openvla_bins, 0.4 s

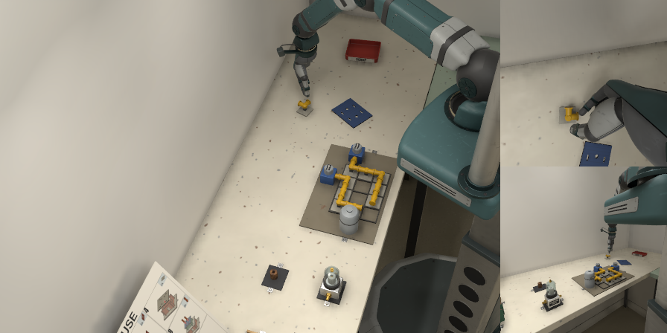R 174 -234 2052, 19 96 22, -10 -21 97, 11, tips 15 29 125, 15 66 126, 7 44 74. Base. Camera 2315, -9 -63 -77

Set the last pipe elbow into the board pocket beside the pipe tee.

126 134 137 129 132 134 29 128 128 128 128 128 128 128 128 128 128 128 128
